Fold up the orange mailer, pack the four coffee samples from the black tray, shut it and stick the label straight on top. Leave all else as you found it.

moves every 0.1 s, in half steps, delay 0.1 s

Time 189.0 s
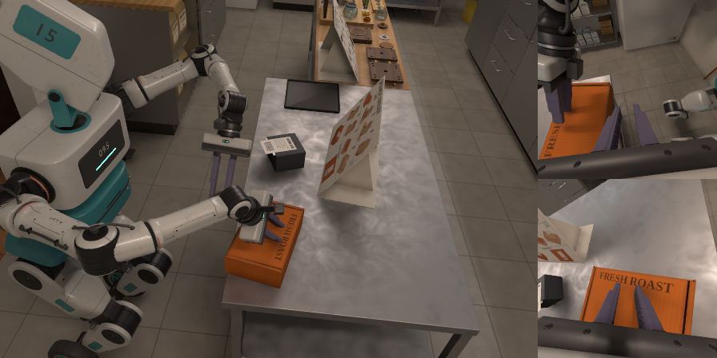C542 R517732456544581538481550416030e422677393 L473714472487579439401496515026e454668583

R500476500 L519490574464450543500
R500472500 L519490574464448543500
R500468498498502500500 L520490576464448543500
R500468498492502501500 L522492579464450541500
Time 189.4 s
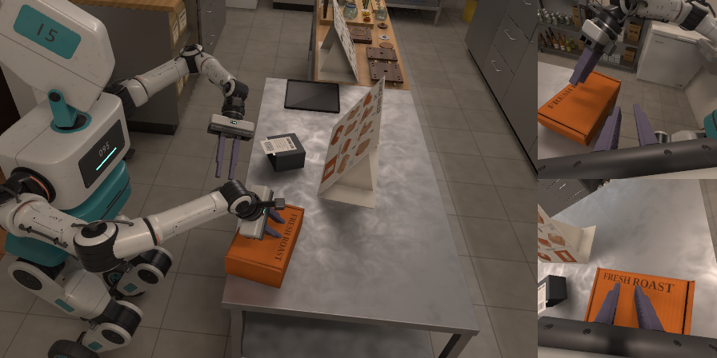C542 R517728456544581538480550416030e422675393 L477710489494556417407466484026e439680607

R500470496485502505500 L524492579464450541500
R501474494479504506500 L524492581464450541500
R501480494477504506500 L525494589464448543500
R501484494476504504500 L528496599466450541500e389526529
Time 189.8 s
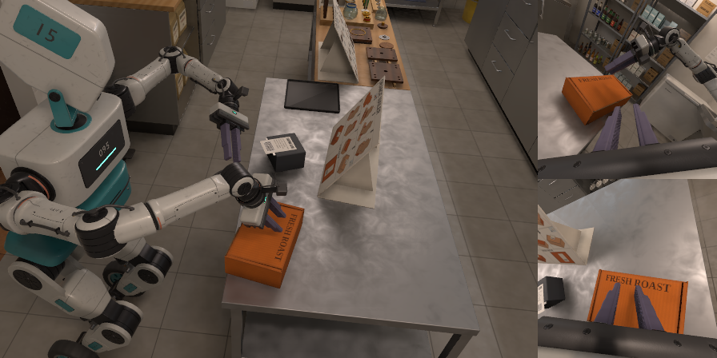C542 R517721455542586529477541411030e423669399 L482708507516532406434433466026e417689621

R501488494476504504500 L527498609468452539500e391526521
R499488494477504506500 L526500617468456535500
R499488494479504506500 L526506621471460531500
R501488494479504504500 L526510623475464530500
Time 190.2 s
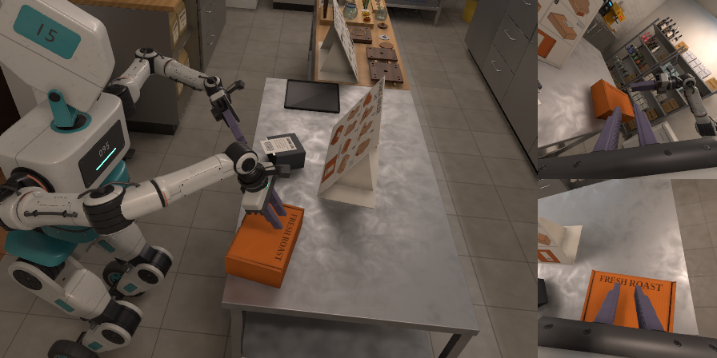C542 R517718454539591512474523406030e426663409 L488708531543516411471409469026e392695626

R500490496481504504500 L524510623477466528500
R500492496485502505500 L522516619477468526500e444506494
R500492496488502503500 L520540604480472522500e460514494
R500492496488502501500 L516568584484478518500e481522494
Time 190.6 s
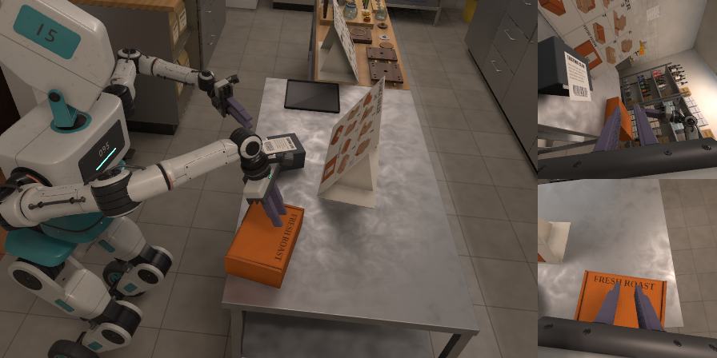C542 R517715453536593498471510405030e427661418 L493711559563512423499401483026e377696626

R500494498490502501500 L509588547491486511500
R500496498494502501500 L503592514
R500500500494502501500 L500572502
R500498498 L500546500
